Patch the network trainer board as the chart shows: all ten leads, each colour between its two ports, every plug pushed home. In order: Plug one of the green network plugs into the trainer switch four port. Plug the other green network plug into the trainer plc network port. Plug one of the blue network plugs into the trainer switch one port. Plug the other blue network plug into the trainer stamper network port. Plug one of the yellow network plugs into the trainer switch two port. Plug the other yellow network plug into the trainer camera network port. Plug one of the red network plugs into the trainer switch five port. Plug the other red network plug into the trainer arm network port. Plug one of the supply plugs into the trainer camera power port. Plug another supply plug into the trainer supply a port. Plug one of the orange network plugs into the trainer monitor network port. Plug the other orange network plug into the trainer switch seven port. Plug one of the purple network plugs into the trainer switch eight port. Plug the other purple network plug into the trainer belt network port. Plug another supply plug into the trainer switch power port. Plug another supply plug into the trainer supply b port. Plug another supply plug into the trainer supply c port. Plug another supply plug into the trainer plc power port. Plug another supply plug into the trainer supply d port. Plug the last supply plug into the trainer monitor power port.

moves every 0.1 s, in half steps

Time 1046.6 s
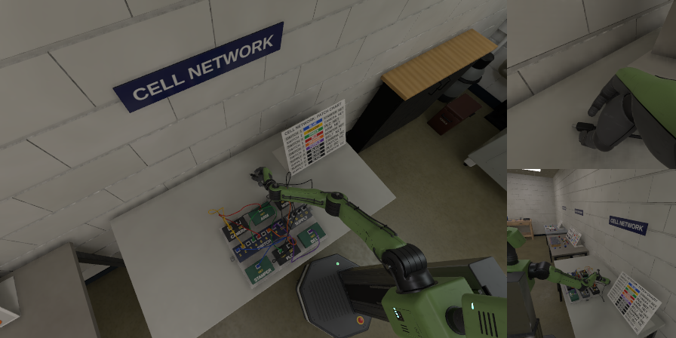C565 R509811386436572526538500593014t515526624i515567625m507543574r490541566e598758326

R496512501498498499500
hold
hold
hold
Rt500504500i500495500
hold
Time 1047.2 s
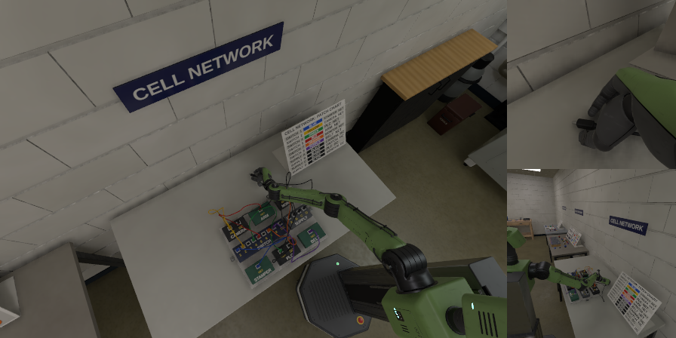C565 R508813386436572525537501593013t515527624i515566625m507543574r490541566e597759325

Rt500504500i500495500
Rt499503500i500495500
Rt499503500i500495500
Rt500503500i501494500
Rt500504500i501494500
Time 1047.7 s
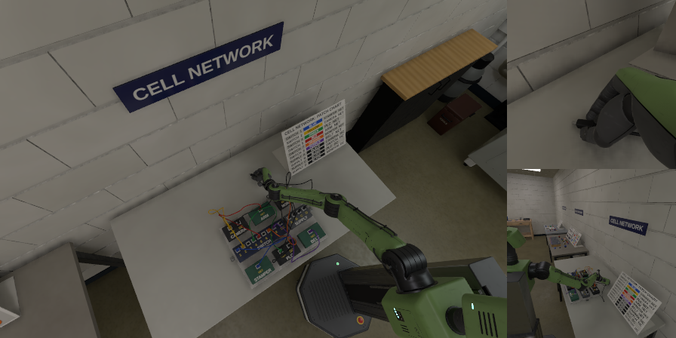C565 R508813386436572525537501593004t515532624i516558626m507543574r490541566e597759325

Rt500504500i501494500
Rt500503499i501496498
Rt500508497i501491496m500500497r500500498
Rt500510497i501490496r500500497
Rt500506498i501495498m500500497
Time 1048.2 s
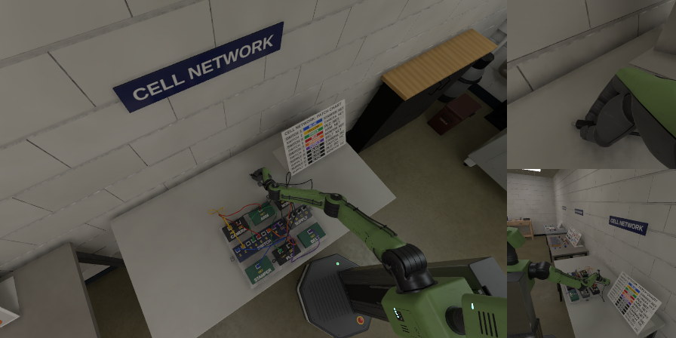C565 R508813386436572525537501593002t515533624i516556625m507544572r490541564e597759325

Rm500500497r500500497
Rm500500497r500500497
Rm500500497
Rm500500497r500501497
hold
R502496500
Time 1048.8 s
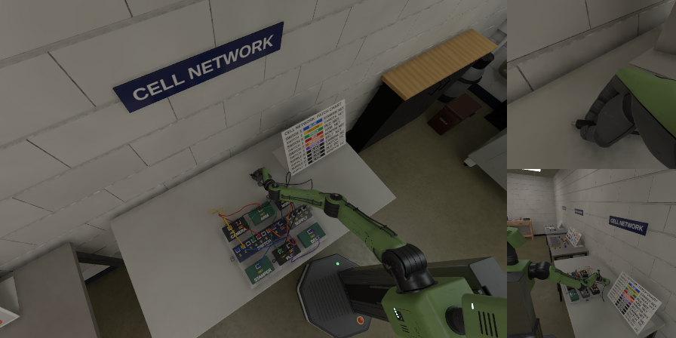C565 R508813386436572525537501593002t515533624i517556625m507544567r490542559e597759325

R502488500e500490502
R500474500e500474500
R500460498e500462500
R501450498e500456502
R502442500t501505499m500501499e503452505
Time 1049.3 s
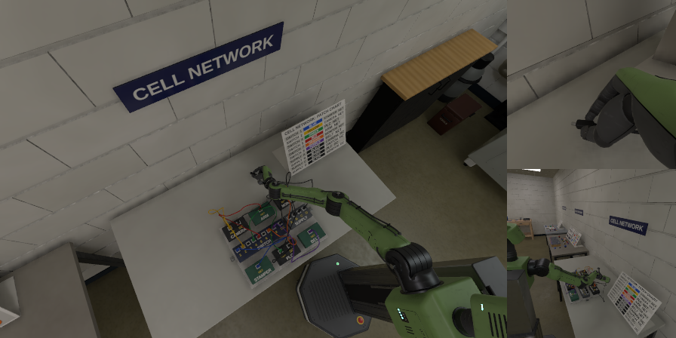C565 R508805386436572525537500593002t515533624i517556625m507544566r490542558e597751325

R502446501e503452503
R500454500e500456500
R500454500e500456500
R500452500e500456502
R502452500e500456502
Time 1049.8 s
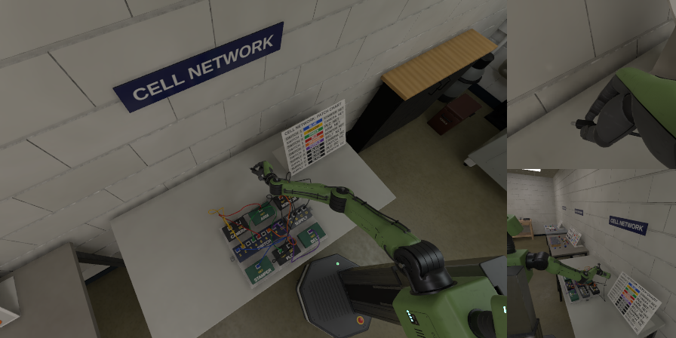C565 R508791386436572526537500593003t515533624i517556625m507545566r490542558e597738325

R502454500e500456500
R502454500e500456500
R500454500e500456500
R500458500e500458498
R501468498e497462497
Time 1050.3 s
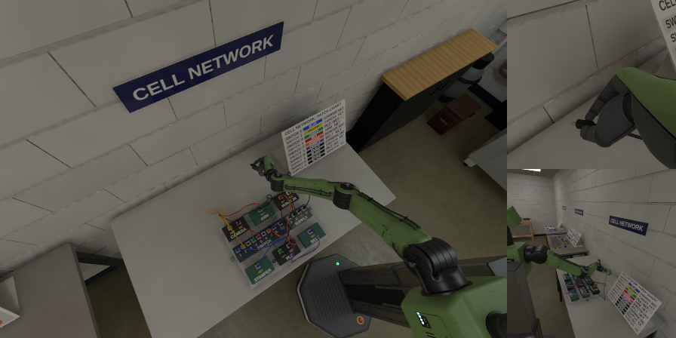C565 R508779386436572526537500593003t515533624i517556625m507545566r490542558e597726325

R501482498e499478496
hold
hold
hold
hold
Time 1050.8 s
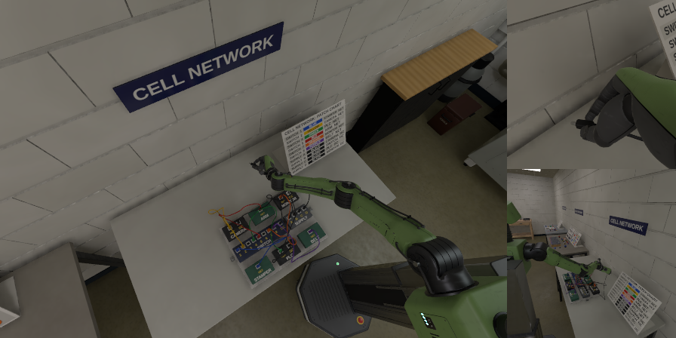C565 R509777386436572525537501593003t515533624i517556625m507545566r490542558e597723325

Rt502506498
R500498500t502507498
R499500502505488497500m500500499r500501499
R498502507511474493500i501493498
R498502507513466493500m500500499
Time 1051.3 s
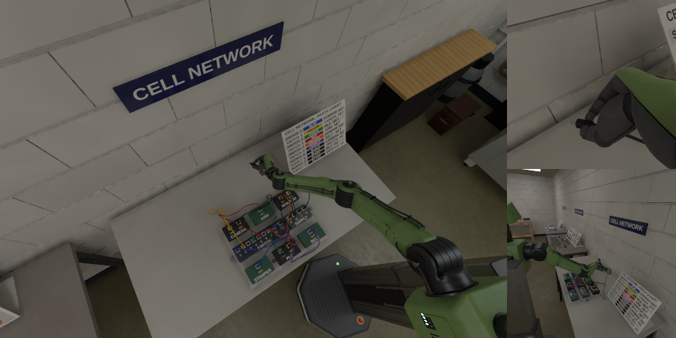C565 R508777386435573522528496596002t516533624i517556625m507545565r490543558e598722326

R499500504513466493500
R499500502515466492500
R499498502515464492500
R500498502515466492500
R500498502515466492500
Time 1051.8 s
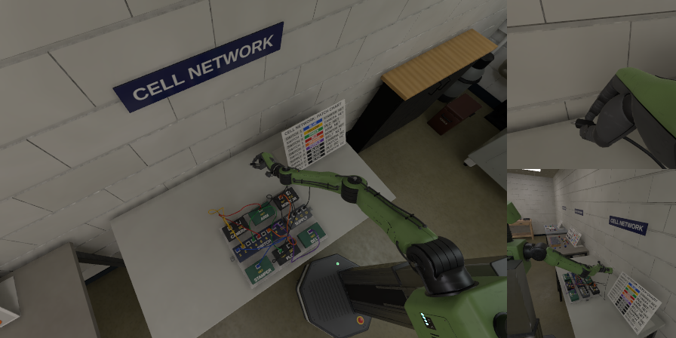C565 R508777387436576510495483598002t516533624i517556625m507545565r490543557e604720330

R502496500515466492500
R502494500515466494500
R504492499515466494500
R504490499515466494500
R503488497516466496500
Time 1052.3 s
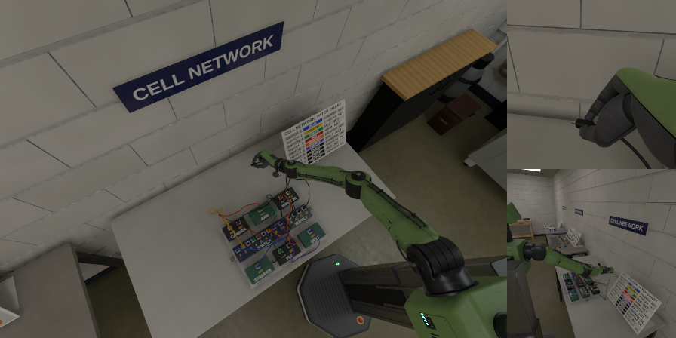C565 R509776386439579501462471588002t517533624i517556625m507545565r490543557e607716333

R505488497516466496500
R506484499516466496500
R506480499518466498500
R507480496518466498500
R509478496518468498500
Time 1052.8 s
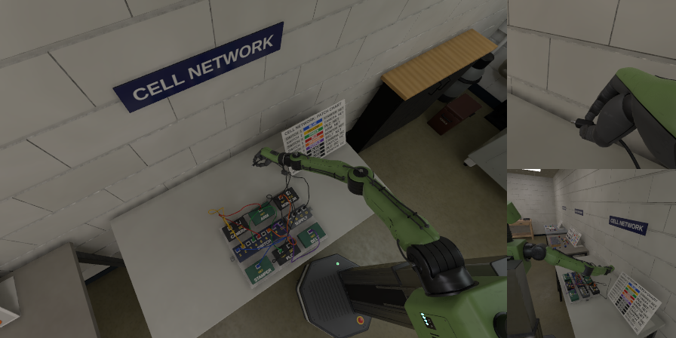C565 R510772386443582494436460566002t517533624i517556625m507545565r490543557e608712336

R509476496518468498500
R511474495516466500500
R513474493516466500500
R513474493518468500500
R515474492519466502500t499507498m500500499r500500499
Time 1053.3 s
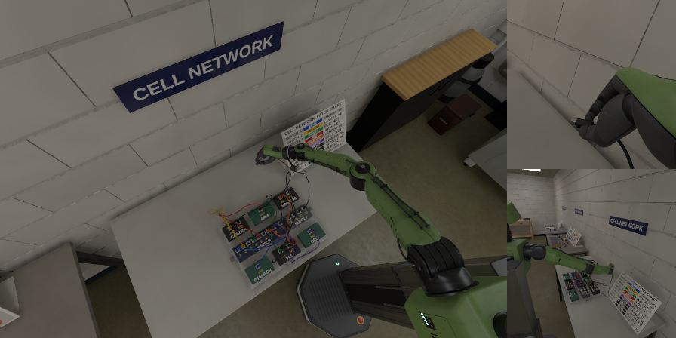C565 R513765384445583491420451535002t517533624i517556625m507545565r490543557e608707338

R518476490519466502500
R521478487519468502500
R525480486519468502500
R529484483516466500500
R529486483516466500500
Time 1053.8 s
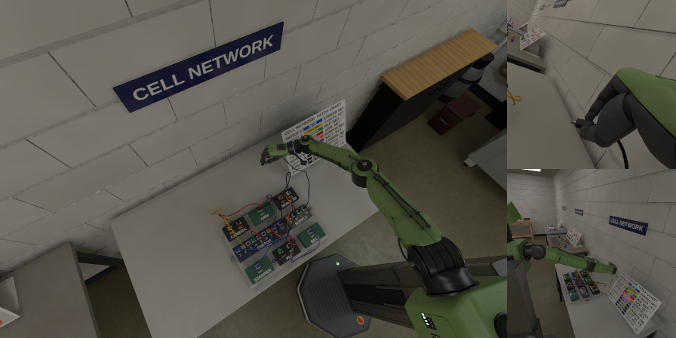C565 R519760381447584489415447500002t516533624i517556626m507545564r490543557e609703340

R529486485517466502500t500508498i501492497
R531486482517466504500t500510497i501490496
R532488480517466504500t501512497i502488496m500500499
R532488480517468504500t501514495i502487495
R532488480517468504500t501515495i503486494r500501499
